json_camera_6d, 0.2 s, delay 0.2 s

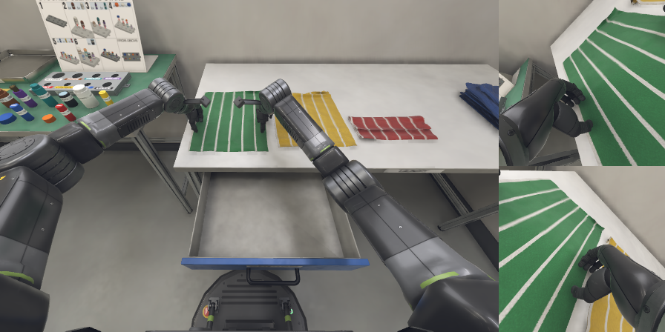R 47 -166 717, 0 58 82, -9 -82 57, 44, tips 15 18 124, 21 76 125, 4 76 125, -12 77 122, -27 78 110. L -206 -166 716, 0 58 81, -9 81 -58, 44, tips 15 -17 124, 21 -77 125, 4 -76 125, -13 -77 122, -28 -79 110. Base. Head 0 47. Camera 1296, 0 -59 -81
{"right": {"position": [0.047, -0.166, 0.717], "rotation": [-0.996, 0.070, -0.050, -0.086, -0.815, 0.573], "gripper": 0.044, "thumb": [0.015, 0.018, 0.124], "index": [0.021, 0.076, 0.125], "middle": [0.004, 0.076, 0.125], "ring": [-0.012, 0.077, 0.122], "little": [-0.027, 0.078, 0.110]}, "left": {"position": [-0.206, -0.166, 0.716], "rotation": [0.996, 0.069, -0.053, -0.087, 0.812, -0.577], "gripper": 0.044, "thumb": [0.015, -0.017, 0.124], "index": [0.021, -0.077, 0.125], "middle": [0.004, -0.076, 0.125], "ring": [-0.013, -0.077, 0.122], "little": [-0.028, -0.079, 0.110]}, "base": [0.000, 0.000, 0.000], "head": [0.000, 0.821]}

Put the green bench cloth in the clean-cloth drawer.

{"right": {"position": [0.047, -0.162, 0.722], "rotation": [-0.996, 0.070, -0.050, -0.086, -0.816, 0.572], "gripper": 0.044, "thumb": [0.015, 0.017, 0.124], "index": [0.021, 0.075, 0.125], "middle": [0.005, 0.076, 0.125], "ring": [-0.012, 0.077, 0.122], "little": [-0.027, 0.078, 0.110]}, "left": {"position": [-0.206, -0.162, 0.721], "rotation": [0.996, 0.070, -0.053, -0.087, 0.813, -0.576], "gripper": 0.044, "thumb": [0.015, -0.018, 0.124], "index": [0.021, -0.076, 0.125], "middle": [0.004, -0.076, 0.125], "ring": [-0.013, -0.076, 0.122], "little": [-0.028, -0.079, 0.110]}, "base": [0.000, 0.000, 0.000], "head": [-0.001, 0.821]}
